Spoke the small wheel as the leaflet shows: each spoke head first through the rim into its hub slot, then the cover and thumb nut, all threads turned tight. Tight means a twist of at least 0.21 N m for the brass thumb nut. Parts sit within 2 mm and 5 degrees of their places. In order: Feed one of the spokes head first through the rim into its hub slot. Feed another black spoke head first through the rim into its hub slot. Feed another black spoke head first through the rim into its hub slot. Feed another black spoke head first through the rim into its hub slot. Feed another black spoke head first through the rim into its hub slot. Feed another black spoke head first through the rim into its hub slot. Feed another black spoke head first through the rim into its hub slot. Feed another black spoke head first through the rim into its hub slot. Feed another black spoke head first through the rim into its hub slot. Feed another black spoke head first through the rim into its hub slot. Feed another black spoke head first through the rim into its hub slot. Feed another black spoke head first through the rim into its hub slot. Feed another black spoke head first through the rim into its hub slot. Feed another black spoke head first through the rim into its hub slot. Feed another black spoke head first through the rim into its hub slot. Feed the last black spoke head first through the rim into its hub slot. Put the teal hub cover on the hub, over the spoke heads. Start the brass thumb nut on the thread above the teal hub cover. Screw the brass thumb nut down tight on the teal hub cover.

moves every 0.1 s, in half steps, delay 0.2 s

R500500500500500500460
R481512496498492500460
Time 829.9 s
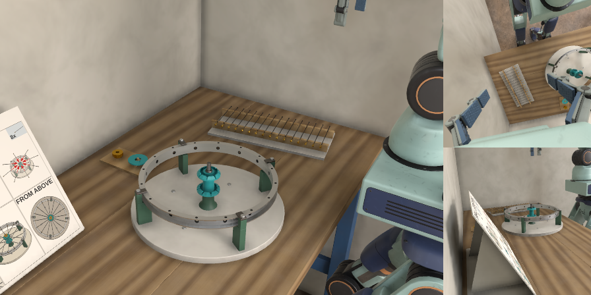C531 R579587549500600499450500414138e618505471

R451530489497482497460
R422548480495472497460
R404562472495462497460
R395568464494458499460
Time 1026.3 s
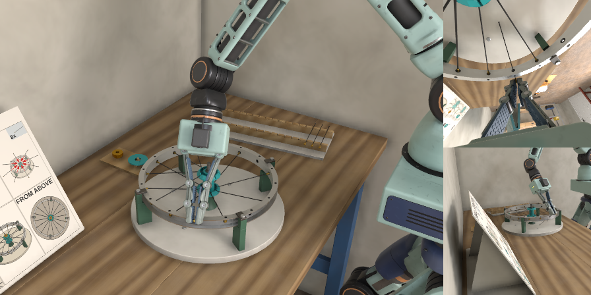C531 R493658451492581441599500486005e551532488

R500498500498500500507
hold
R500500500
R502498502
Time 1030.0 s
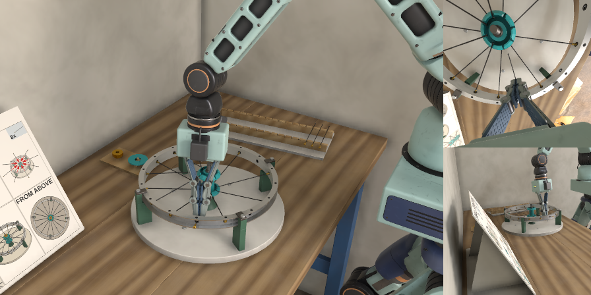C531 R494663464499600494599500486000e552528458

R498490498536500494500
R501492504528500496500e507518432
R502494511519500498500
R503492515
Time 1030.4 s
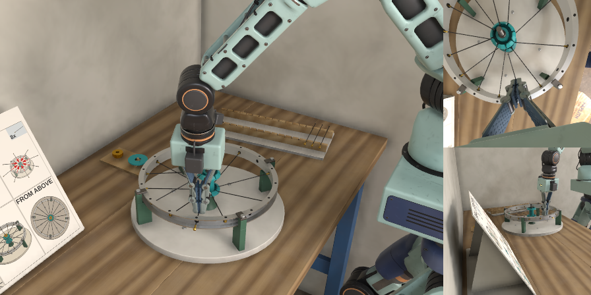C531 R494661464503599517599499486000e553530444

R504494517
R504498519
R502498517498500500500
R502502511492500500500
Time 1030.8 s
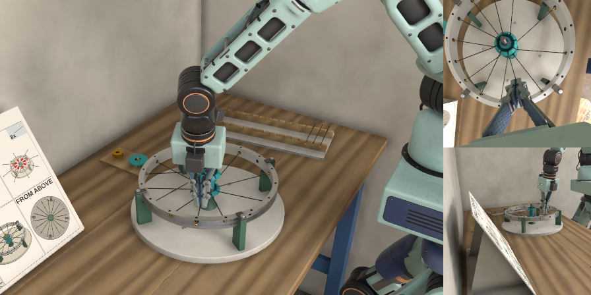C531 R495660467504597523599499486000e554531439

R501506506487500501500
hold
R501500504498500502500
hold
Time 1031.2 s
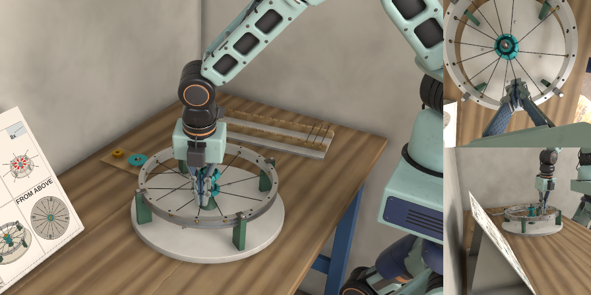C531 R495660469503599516599499486000e553529445

hold
R501500504500500500510
R501500504500500500506
hold
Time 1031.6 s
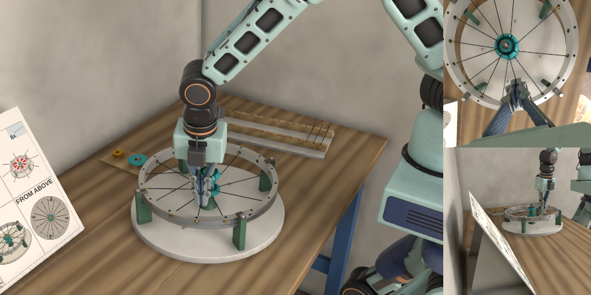C531 R495660469503599516599500486003e554529445

hold
R500498498
R502484498
R511468505500502500500
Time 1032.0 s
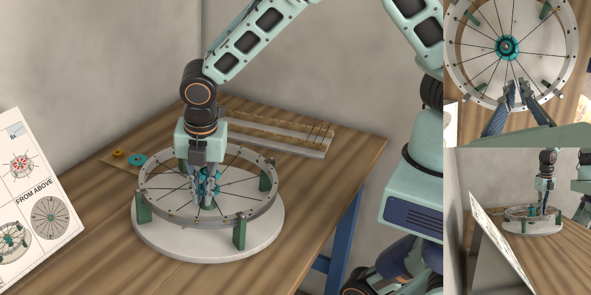C531 R495660470503599516599500486012e554529445

R535452528498504502500
R559446557496506501500
R571456584494508501500e555452547
R575472603494510501500
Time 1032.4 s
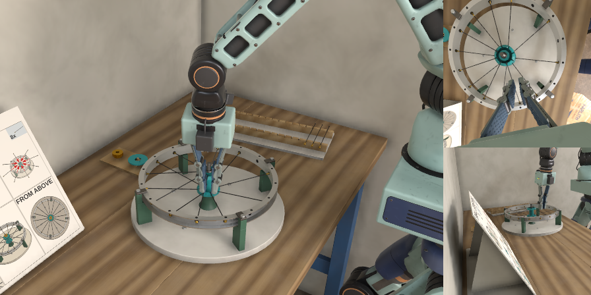C531 R500652474502599515599500484012e559524447

R573486613494510501500
R570496616496508501500
R572504615496508499500
R573510611496508499500e507498551
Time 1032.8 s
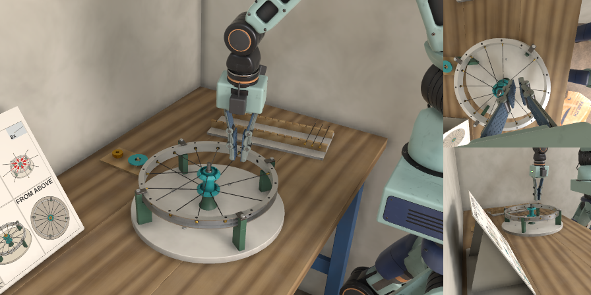C531 R517647497501600510597501478012e570515460

R577516612496508501500e502502554
R581520611496508501500
R581524605496508499500
R583528605496508499500
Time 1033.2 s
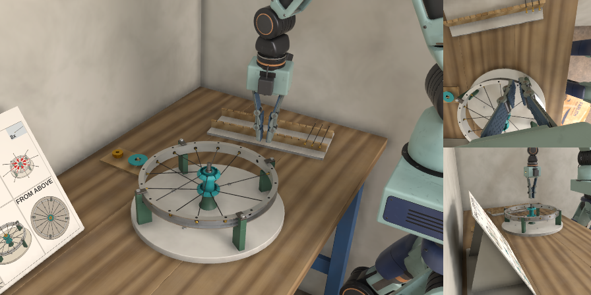C531 R533650521501600505596501472012e572514473

R583530603498508502500
R582534599498506502500e501526578
R574542589498506500500e496534579
R565550576498506500500e499538578
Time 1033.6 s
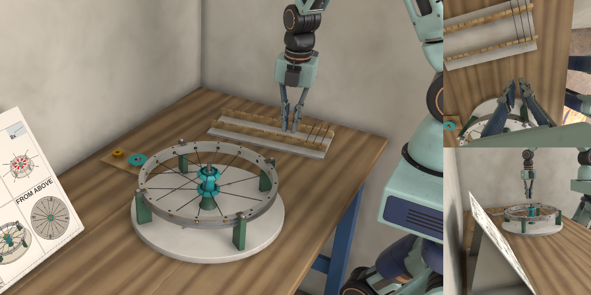C531 R554657547500600501594500466012e573519494

R540546548
R518536520
R503518505
hold
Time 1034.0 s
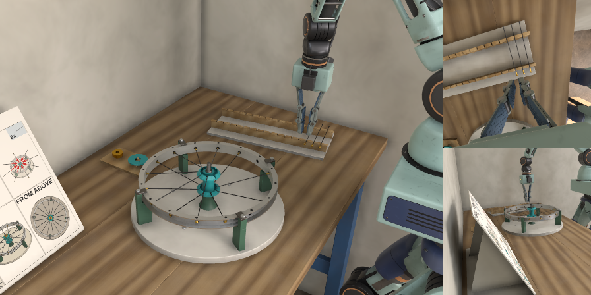C531 R563667558500600499593499463012e572526508

hold
hold
R498518500
R498534500
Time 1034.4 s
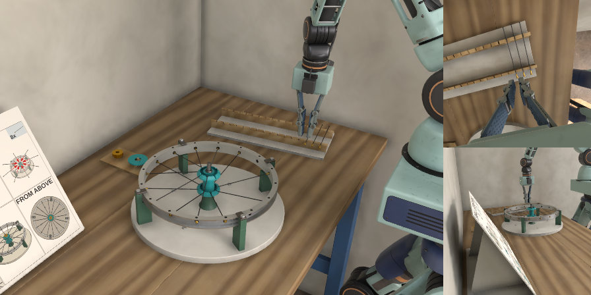C531 R563667558500600500593500463012e572526508

R500534500
R500526500
R502520498
R502516498
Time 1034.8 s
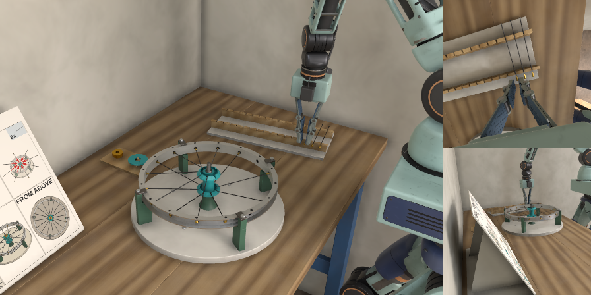C531 R563674558500600500593499463012e570530512

R502510498
hold
hold
hold
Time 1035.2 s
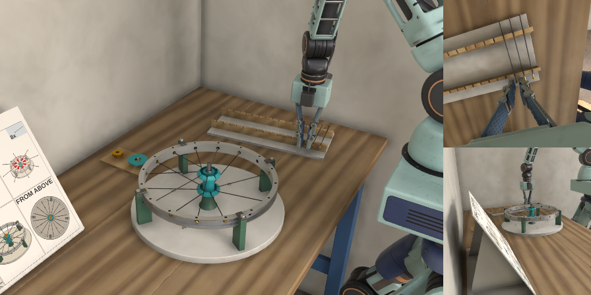C531 R564677558500600500593500463012e570531514

R500500500498500500488
hold
hold
R500500500
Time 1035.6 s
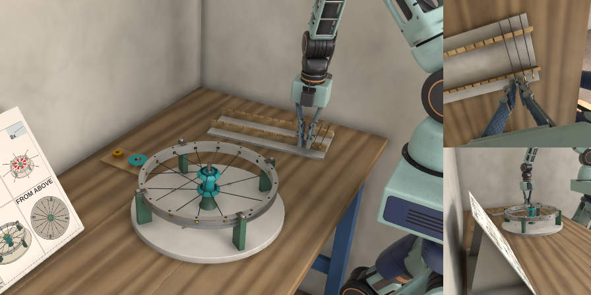C531 R564677558501600499593499463006e570532514

hold
hold
R500492500
R498482498
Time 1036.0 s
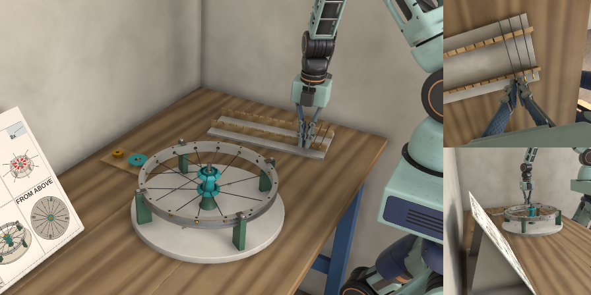C531 R564677558501600499593499463005e570532514

R498466481500496500500
R495452460498490498500e506462448
R489446424497482497500e506454430
R484452392493476496500e510452420
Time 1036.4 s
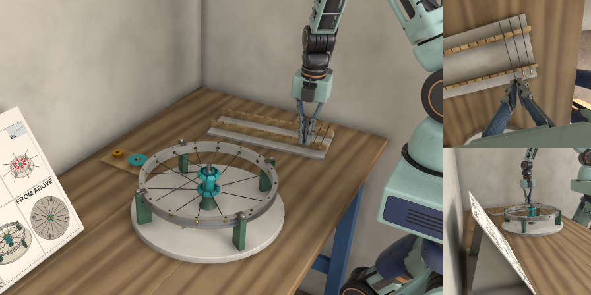C531 R563671555501600499594499465005e571528511

R483460377493474494500
R484464371491472494500
R482466371491470496500
R483466369488470497500
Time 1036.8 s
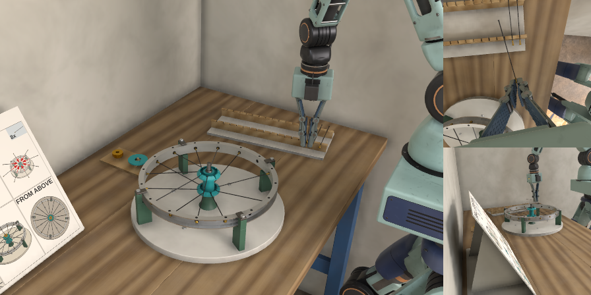C531 R560661532504600496598496483005e574518493

R483468369488472497500
R482470373488472497500
R482472371488472497500
R480472370488470497500
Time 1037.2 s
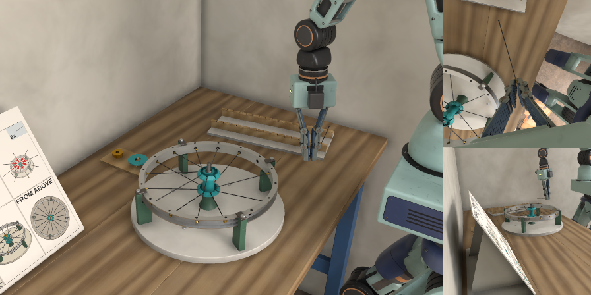C531 R557654503508599491600493505005e583510478

R480474370488470499500
R481474366488472499500
R481476368488472499500
R476480369485470501500
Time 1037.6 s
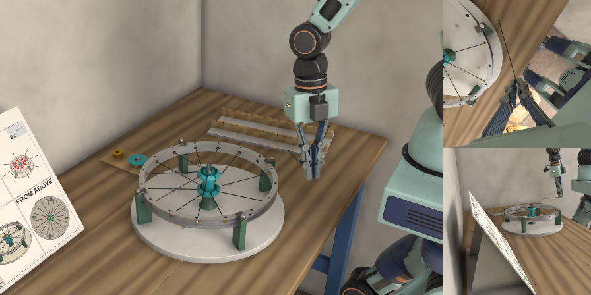C531 R553648475512598487596492528005e591507469

R475486367484470500500
R474494371482472500500e463510473
R471512393484474498500e444516475
R470530425486480499500e434522483
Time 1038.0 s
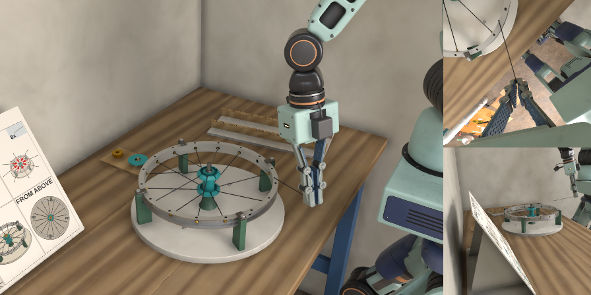C531 R548644443517597480585496552005e590507462

R476532462489490502500
R484526490493496503500
R493514503
R496506501
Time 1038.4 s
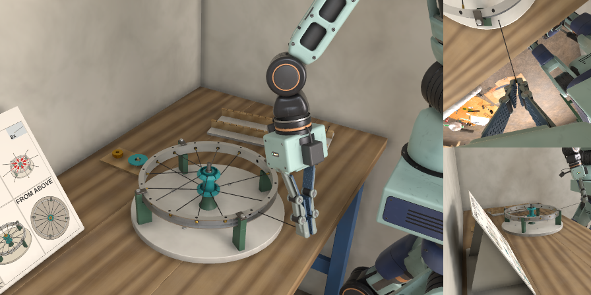C531 R543649433520595476579499561005e580510460

hold
hold
R494502507
R491504512
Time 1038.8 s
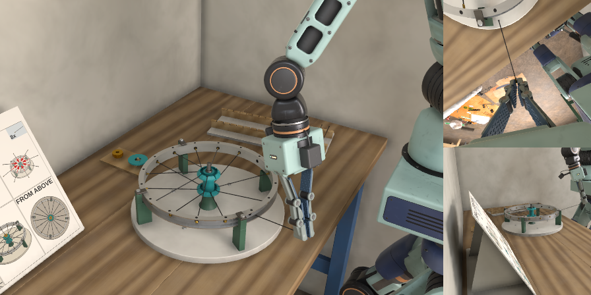C531 R543650433519595475579500561005e578511460

R488506516
R488506516
R489506514
R491504512502500500500
